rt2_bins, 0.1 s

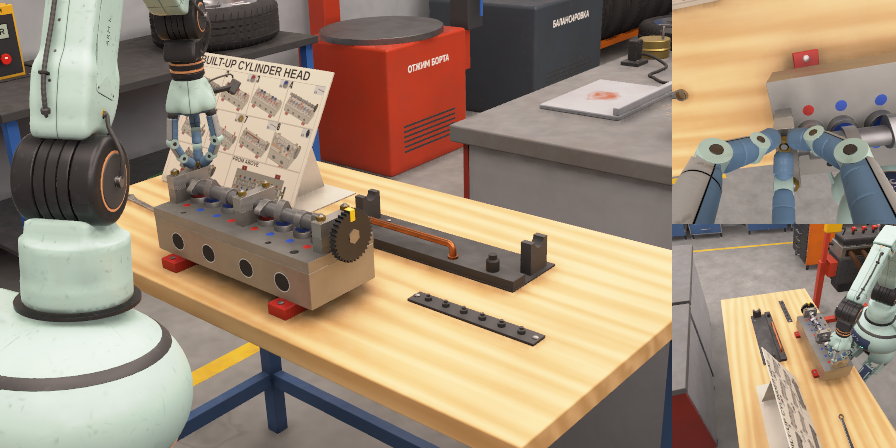R 386 149 165, 0 1 -100, -79 -61 -1, 9, tips 0 -12 147, 11 6 146, -12 7 147. Base. Camera -793 -885 655, 78 50 -38, 51 -86 -6

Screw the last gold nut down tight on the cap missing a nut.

0 128 128 128 128 128 127 255 128 128 128 128 128 128 129 127 127 128 128 128
